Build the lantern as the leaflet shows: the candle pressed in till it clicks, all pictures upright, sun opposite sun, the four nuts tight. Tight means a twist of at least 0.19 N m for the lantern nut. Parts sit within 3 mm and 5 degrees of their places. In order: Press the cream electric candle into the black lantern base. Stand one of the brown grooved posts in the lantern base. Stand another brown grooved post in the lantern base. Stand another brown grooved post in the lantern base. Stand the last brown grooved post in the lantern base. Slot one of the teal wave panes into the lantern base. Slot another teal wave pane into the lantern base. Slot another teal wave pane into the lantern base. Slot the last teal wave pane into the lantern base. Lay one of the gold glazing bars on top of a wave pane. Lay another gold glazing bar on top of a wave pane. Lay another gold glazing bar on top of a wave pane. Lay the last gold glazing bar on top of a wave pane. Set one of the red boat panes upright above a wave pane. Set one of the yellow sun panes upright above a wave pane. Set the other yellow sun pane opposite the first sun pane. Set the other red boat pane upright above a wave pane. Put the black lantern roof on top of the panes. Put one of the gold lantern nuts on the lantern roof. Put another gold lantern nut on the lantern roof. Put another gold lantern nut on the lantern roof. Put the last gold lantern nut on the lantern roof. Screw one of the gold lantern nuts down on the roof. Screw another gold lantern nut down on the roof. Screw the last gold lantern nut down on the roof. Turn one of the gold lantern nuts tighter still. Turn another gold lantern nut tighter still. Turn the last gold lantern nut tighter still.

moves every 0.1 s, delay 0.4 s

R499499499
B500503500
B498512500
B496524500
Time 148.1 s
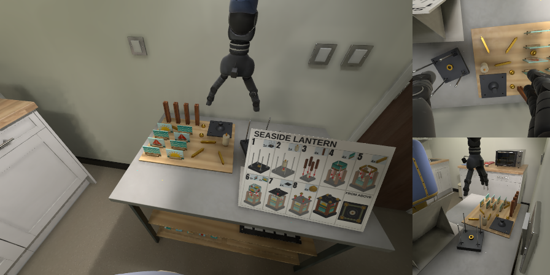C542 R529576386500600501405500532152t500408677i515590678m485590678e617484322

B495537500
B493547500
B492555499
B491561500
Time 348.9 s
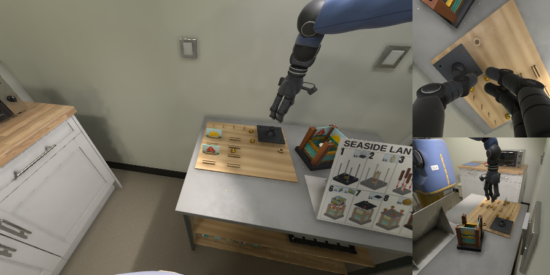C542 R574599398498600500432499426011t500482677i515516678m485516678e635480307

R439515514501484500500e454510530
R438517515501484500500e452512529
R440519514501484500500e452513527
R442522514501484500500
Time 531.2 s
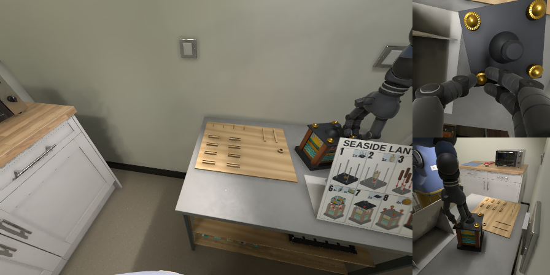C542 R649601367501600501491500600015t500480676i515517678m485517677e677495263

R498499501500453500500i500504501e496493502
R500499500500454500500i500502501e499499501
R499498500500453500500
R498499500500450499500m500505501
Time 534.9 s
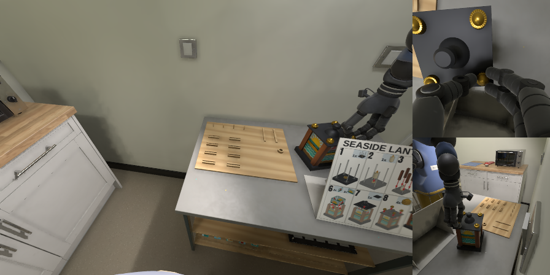C542 R649601367500600501600500501012t500482677i515517678m485517677e664473265

R499501500500552500500m500498500
R499501500500552500500e508515502
R499502499499552500500
R500502499499551500500
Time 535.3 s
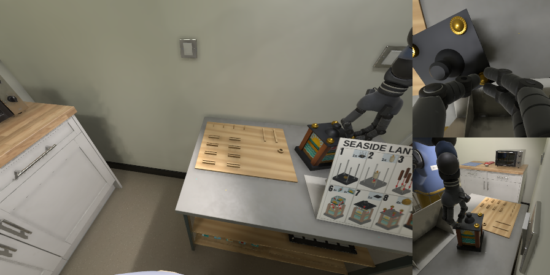C542 R649601368500600501587501451004t500486675i515513677m485514677e671485264

R499502499500548500500e506513501
R499502499500546500500e502505501
R499502499500547500500
R499502499500550500500e503508502
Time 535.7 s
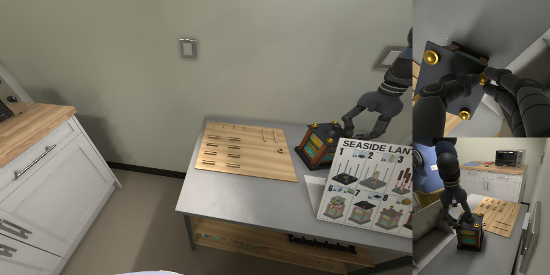C542 R649601368500600501523501403004t500486675i515513677m485513677e674490264

R499502498500552500500
R498502498500552500500
R498502498500551500500e506513502
R498501499500550500500
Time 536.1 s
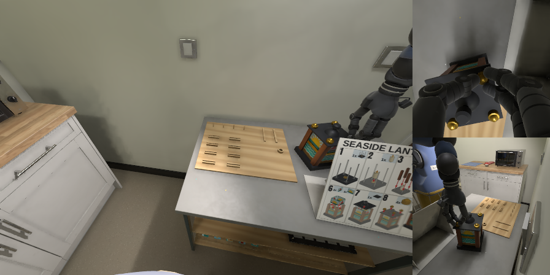C542 R650601368500600501455501410004t500486675i515513677m485513677e675491263

R498501499500550500500e504511502
R498502499500550501500
R497501499500549501500e504511502
R498501499500549500500
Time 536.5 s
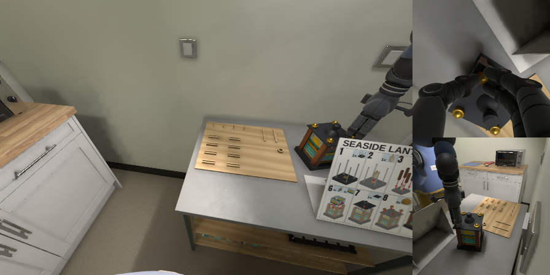C542 R650601368501600502411501455005t500486676i515513677m485513677e677495263

R497501499500549500500e503509502
R497501499500550500500
R497501499500550500500
R497501499500550500500e503509502
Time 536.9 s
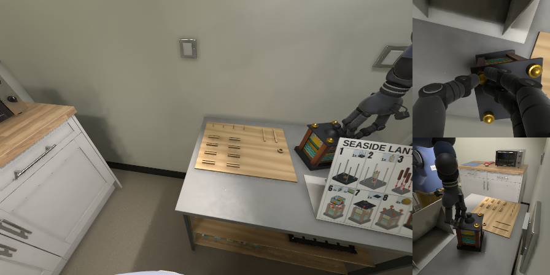C542 R650601367501600501405500533005t500486676i515513677m485513677e679499263

R497501499500548500500
R497501500500547500500
R497501500501546500500t500504499i500499500e500501500
R497501500501546500500e497492500
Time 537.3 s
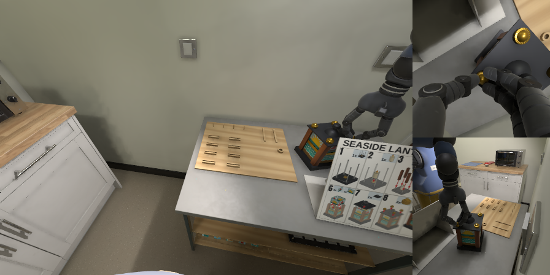C542 R649601367501600501450500587005t500486676i515513677m485513677e680502263

R497501500500546500500
R498502500500537500500
R499502500500520500500m500496499e502505500
hold
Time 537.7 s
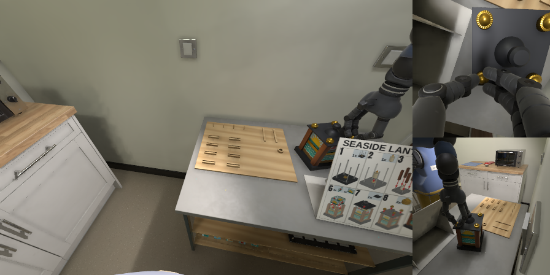C542 R649600367501600501505499600004t500486676i515512677m485514677e680501264

hold
Rt500503499
Rt500501500i500501501m500499500
Rt500499500i500501500m500501500
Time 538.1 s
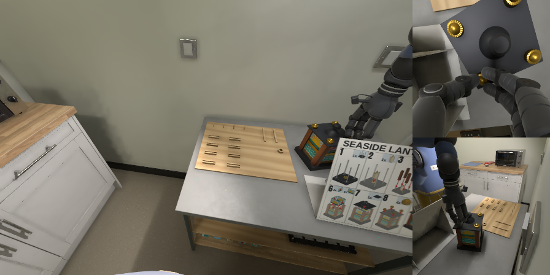C542 R649601367501600501538499592003t500486676i515510676m485515678e680501264

Rt500498500i500502500m500502500
Rt500496500i500504500m500504500
Rt500495500i500506500m500505500
Rt500491501i500513502m500508501
Rt500492501i500516503m500507500
Rt500495501i500518504m500503500
Rt500499500i500506501
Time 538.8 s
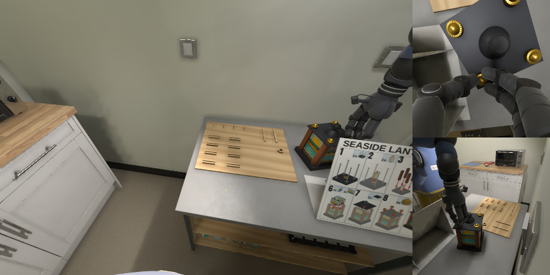C542 R649601367500600501538499592009t500482676i515510675m485518678e680501264

R498497500i500499500m500499500
R498492500e497493499
R498486500e496489498
R498478500500494500500e495487498
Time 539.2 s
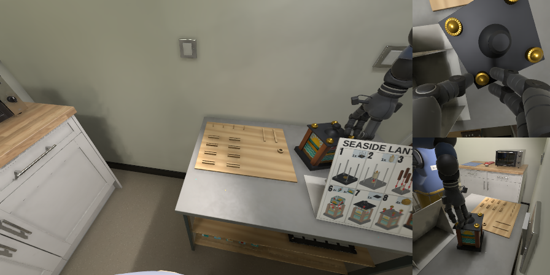C542 R649602367501600501538499592027t500475677i515526678m485524678e680502264

R498473502500485500500
R498475504500472500500
R498480507500459500500e492487505
R498486508500453500500e491487507
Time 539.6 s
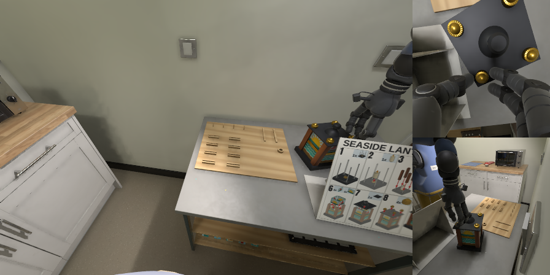C542 R649596367501600501535499593025t500476676i515523678m485523678e678497263

R497488507500452500500e491488507
R497491507500452499500e491490507
R498491507500452499500e491491508
R498492507500451500500e491491508
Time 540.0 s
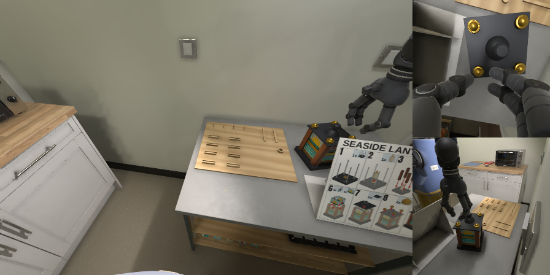C542 R648588370500600501484499599025t500476676i515523678m485523678e675491264

R497493507500451500500e491491508
R497495507500452500500e491491508
R498494508500452500500e491491508
R498495507500451500500e490491508
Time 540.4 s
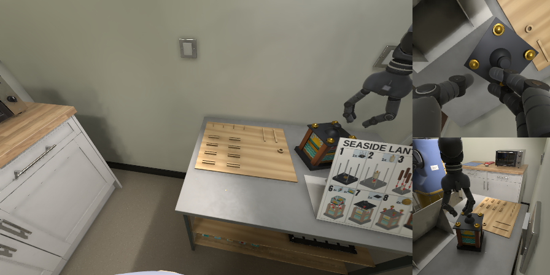C542 R648585373500600501424500564025t500476676i515523678m485523678e671486266

R497496507500451500500e490491508
R498496507500450499500e490491508
R497496508501449499500e489490508
R497497508500449500500e489491508
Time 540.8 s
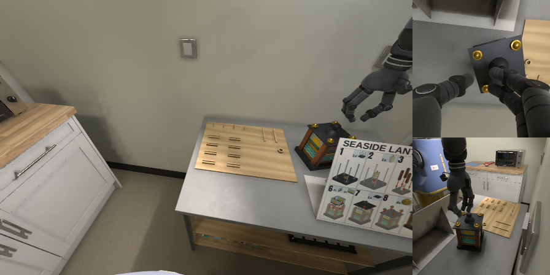C542 R647584376500600500400500499025t500476676i515523678m485523678e667481269

R498498507500450500500e488491509
R497498508500450500500e488490508
R497499508500449500500e487491508
R497499507500449500500e487491509
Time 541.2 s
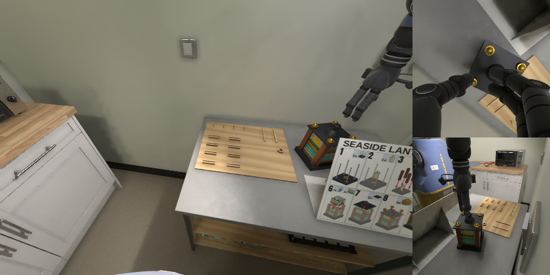C542 R647583380501600500426501433025t500476676i515523678m485523678e662476272

R498500507500449500500e487491509
R498501508501448500500e486490509
R497503508501448500500e485491510
R497503507500448500500e486493510
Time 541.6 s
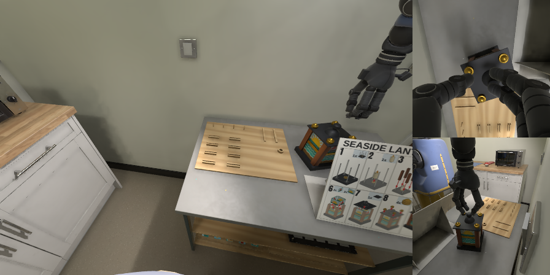C542 R646583383500600500491500400025t500476676i515523678m485523678e656471275

R497505507500449500500e492500511
R498508508500450500500e498506511
R499512507500453500500e505514511
R498514506501457500500e513523510
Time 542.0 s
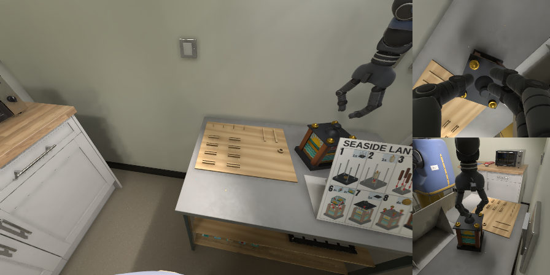C542 R646585387501600500561500421025t500476676i515523678m485523678e649466278

R497516504500467500500e518529509
R498515502500481500500e517528508
R498511501500492500500e512521506
hold
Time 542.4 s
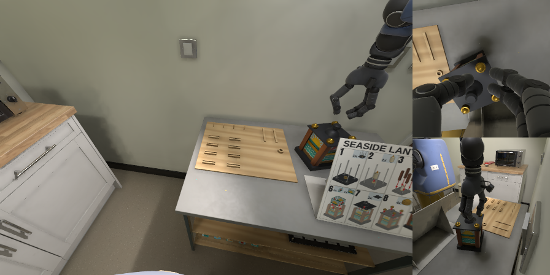C542 R646590390501600500598499478025t500476676i515523678m485523678e650470282

hold
R498498499500500500500
hold
hold
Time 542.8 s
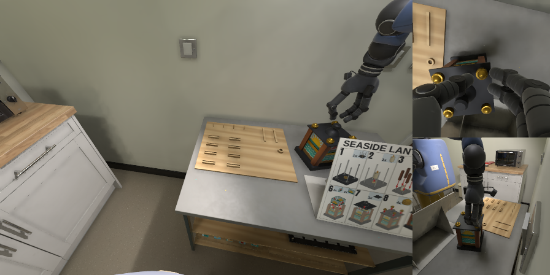C542 R645595391500600500600500496025t500476676i515523678m485523678e655477284

R499504499e505510503
R499509499e508515504
R499513499e510519505
R498512500e509518505
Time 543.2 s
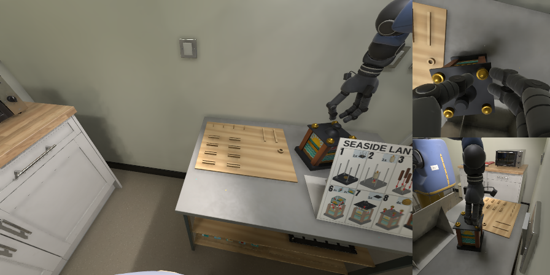C542 R645595391500600500600500496025t500476676i515523678m485523678e655477284

hold
R498501499
hold
hold
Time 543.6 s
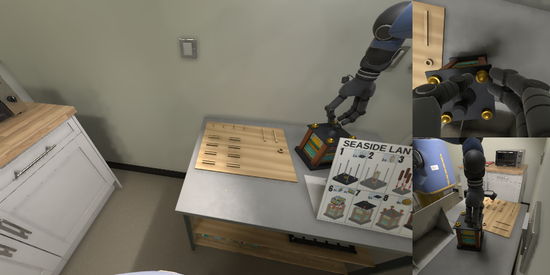C542 R645600391500600500600500496025t500476676i515523678m485523678e659483285

Rt500503500i500497500m500497500
Rt500504500i500496500m500496500
Rt500504500i500496500m500496500
Rt500504500i500496500m500496500
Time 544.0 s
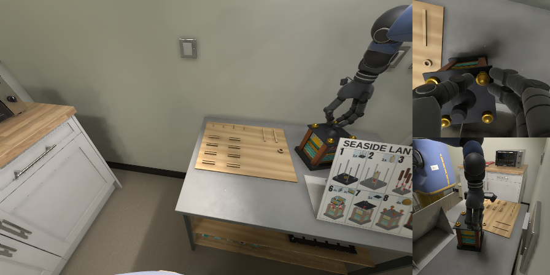C542 R645601391500600500600500496025t500476676i515523678m485523678e659484285

Rt500504500i500496500m500496500
Rt500499500i500496500m500496500
Ri500496500m500501500
Rt500503499i500499499m500499499
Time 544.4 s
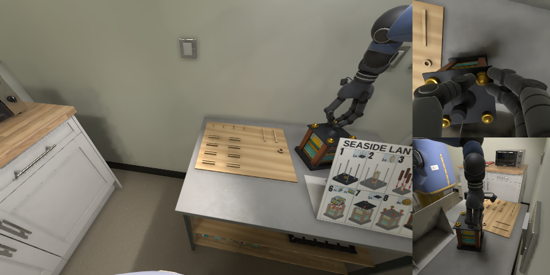C542 R645601391500600500600500496016t500480676i515519678m485519678e659484285

Rt500508498i500497499m500496499
Ri500496498m500495498
R499498499500503500500t500506498m500496499
R499499500500520500500t500506498m500495498
R499499500500539500500
R500499500500549500500t500507498i500496499
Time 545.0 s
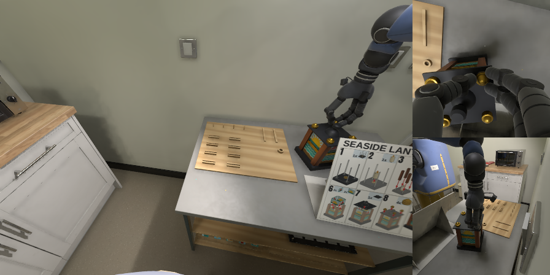C542 R645601391500600500600500496012t500482676i515516678m485517678e659484285

R500499500500551500500t500507497i500495498m500494498
R500499500500551499500t500509497i500494498m500493498e507515503
R499500500500551499500t500506498i500497499m500496499
R499500500500551500500t500504499i500499500m500498500
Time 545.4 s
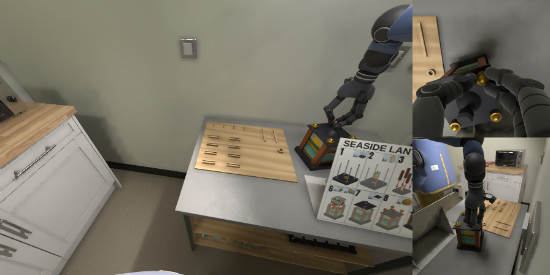C542 R645601391500600500592500460011t500482676i515515677m485516677e662488285

R500500499500551500500e506515502
R500500499500551500500
R499500498500551500500
R499501498500551500500e505513503
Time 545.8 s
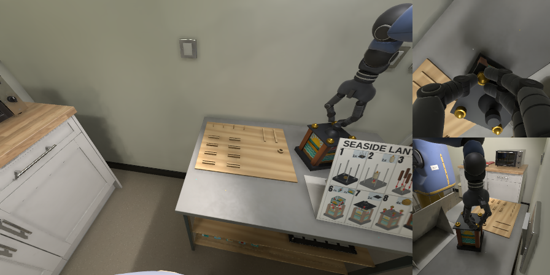C542 R646601391500600501540501409009t500483676i515514677m485515677e665494285

R499500498500551500500
R498500499500551500500
R499501499500551500500
R498501498499551500500e502511504
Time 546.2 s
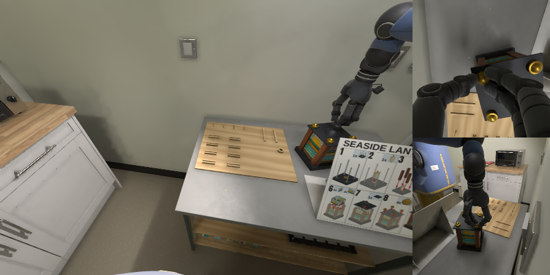C542 R646600391500600501468501405009t500483676i515514677m485515678e668498284

R498501498499551500500i500500501m500497499
R498500499500549500500
R498501499500546500500e500502501
R498501498500545500500e497495501
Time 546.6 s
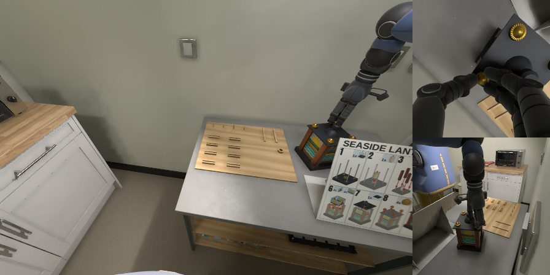C542 R646601391500600502412501452009t500483676i515514677m485515678e670503284

R497500499500547500500
R497501499500548500500e502509503
R497501499500547500500e501504501
R497500499500546500500e497496502
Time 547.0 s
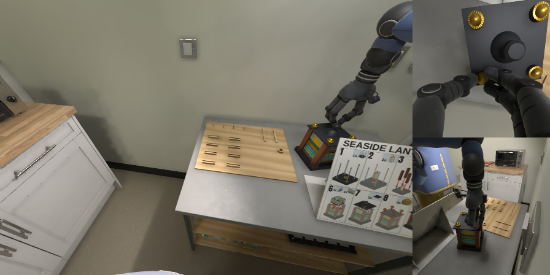C542 R646600391500600501402500520009t500483676i515514678m485515678e669503284

R497500500500546500500
R497500500500548500500e501507503
R498501500500550500500e501506502
R497501500500549500500e498497501
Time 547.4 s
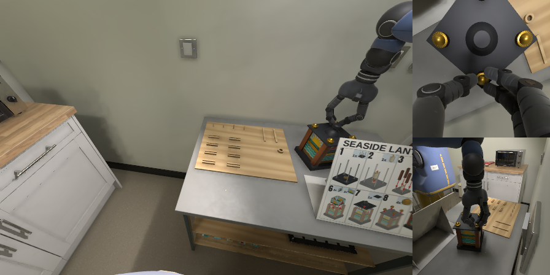C542 R646600390500600501437500577009t500483676i515514678m485515677e670503284

R497500500500546499500
R498500500501537499500e500503502
R498501500501520500500t500505498i500499499m500497499
hold
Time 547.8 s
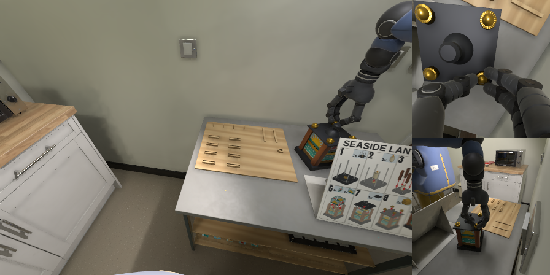C542 R646600390500600500511500599009t500483676i515514678m485515677e670503285

hold
hold
Rt500503499i500499500m500498500
R499499501500496500500t500501500i500499500m500499500e495491502
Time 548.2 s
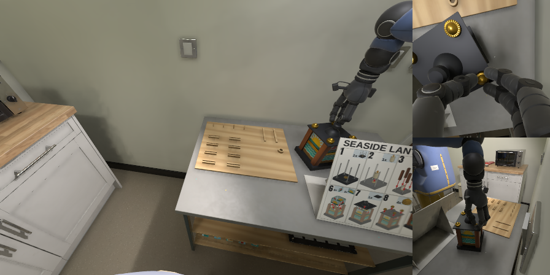C542 R646600390501600501543499590008t500483676i515514677m485515677e670503284

R499499500500480500500t500499500i500501500m500501500e492484502
R499499500500463500500t500498500i500503500m500503500
R500500499500454500500t500496500i500505500m500505500e495491501
R500499499500450500500t500495499i500506500m500507500
R499498499500449500500t500496500i500505501m500507501e494490501
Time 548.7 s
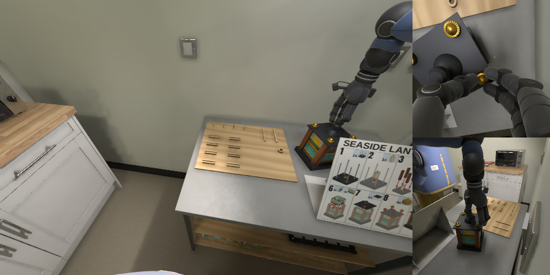C542 R646600390500600501539499592009t500482677i515514677m485514677e668499284

R499498500500449500500i500504501m500504501
R499498500500450500500e494490501
R499498500501452500500
R499498499501454500500
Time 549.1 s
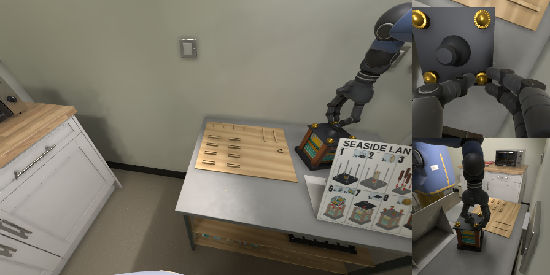C542 R646601390500600501473499596020t500478676i515519677m485520677e666495284

R499498499500455500500
R499498500500453499500
R499499501500451499500
R499498500500449500500
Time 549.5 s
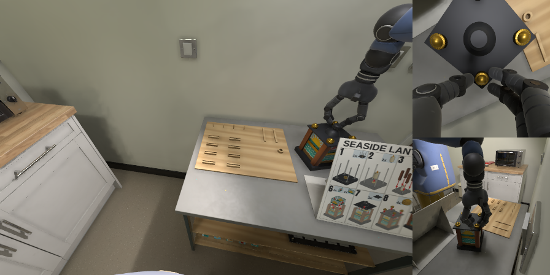C542 R646601391500600501417499555024t500476677i515522678m485523678e664490283

R499498500500449500500e491490503
R498498500500449500500
R498498500500449500500e489488504
R498499499501449500500
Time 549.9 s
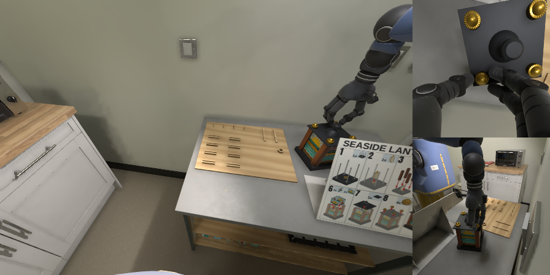C542 R646601391500600501401500489024t500476677i515522678m485523678e661487284

R498499498501448500500i500503500e489487503
R498498499500447500500i500501500
R498498499500448500500
R498499499501450500500m500504501
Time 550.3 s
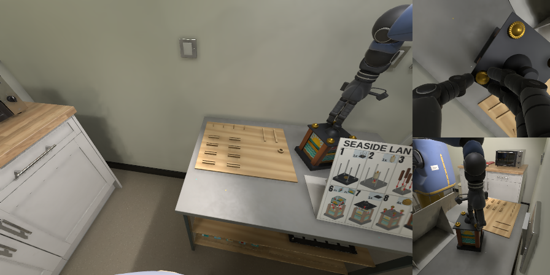C542 R646601391500600500434500425024t500476677i515521678m485523678e657481284

R498498499501451500500e493495502
R498498499501451500500m500501500e497500503
R498499499500452500500e500503503
R498498499500452500500e501503503
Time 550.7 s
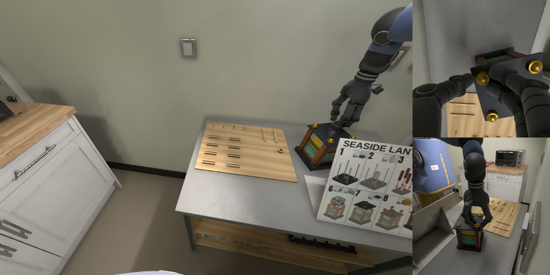C542 R646601391500600500503500400024t500476677i515523678m485522678e651474286

R498498499500451500500e501504503
R498499499500451500500e501504503
R498499499500451500500e501504503
R499499499500462500500
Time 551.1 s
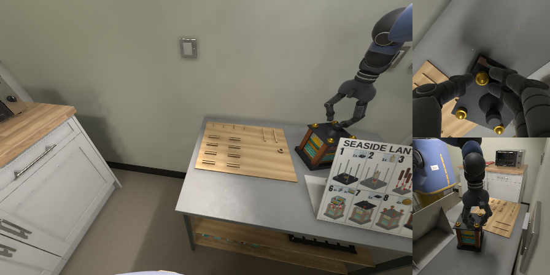C542 R646601391500600500567500426024t500476677i515523678m485523678e650473286

R499499499500481500500
hold
hold
hold
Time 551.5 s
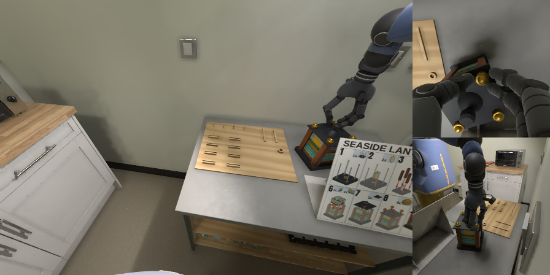C542 R645601391500600500600500492024t500476677i515523678m485523678e650473286

Rt500505500i500495500m500495500
hold
Rt500505500i500495500m500495500
Rt500501500i500495500m500495500
Ri500495500m500499500
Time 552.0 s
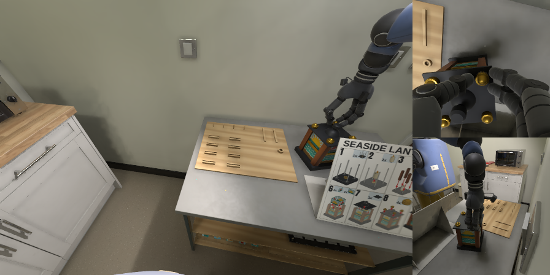C542 R645601391500600500600500496023t500477677i515522678m485522678e650473286

Rt500502500i500499500m500499500
Rt500506498i500498498m500497498
Rt500509497i500496498m500494498
R499499499500511500500e511514501
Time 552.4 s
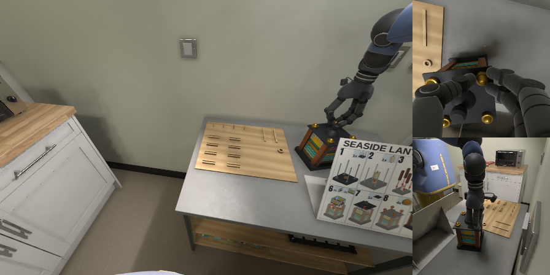C542 R645601391500600500600500496015t500479677i515516679m485518679e650473286

R499499500500532499500
R500500500500547499500i500495498m500494498
R499500500500553500500t500503499i500498499m500497499
R500500499500554500500
R500500499500553500500i500499500
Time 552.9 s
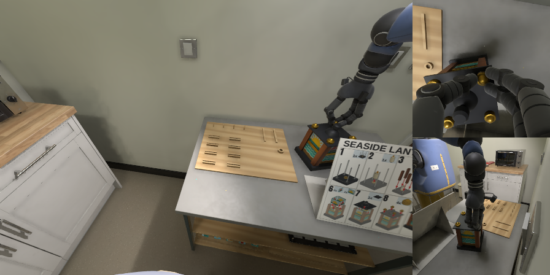C542 R645601391500600500595500467010t500483676i515515677m485516678e653476286

R499500500500552500500e510518502
R499500499500552500500
R499500499500552499500
R500501499500551500500
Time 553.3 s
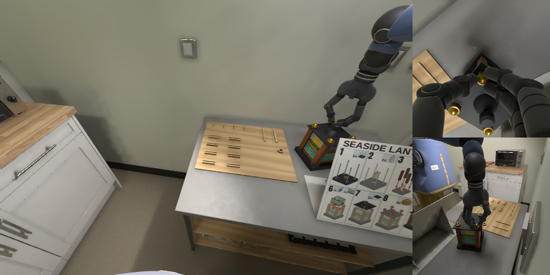C542 R646601391500600501554501416009t500483676i515514677m485515678e659484285

R499500499500551500500e507516503
R499500498499552500500
R499500498499552500500
R499501499500552500500e507515502
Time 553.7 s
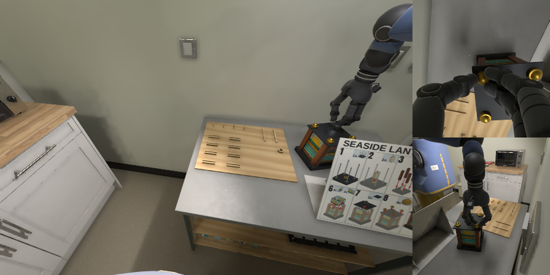C542 R646601391500600501483501402009t500483676i515514677m485515677e663490284

R499501498500551500500
R498500498500551500500
R498501498500552500500e505514503
R498501498500552500500
